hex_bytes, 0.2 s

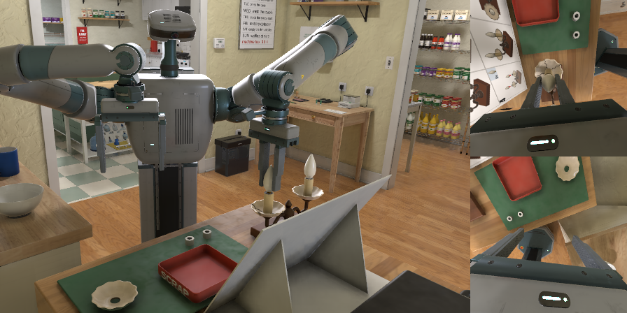R -240 341 943, 0 100 0, -97 0 -23, 128. L 107 394 989, 0 100 0, -70 0 72, 34. Base. Camera 1473, 1 31 95, 100 -4 0

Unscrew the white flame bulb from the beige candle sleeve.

80080080080080080000080C8097FD7F880530BC27800800800
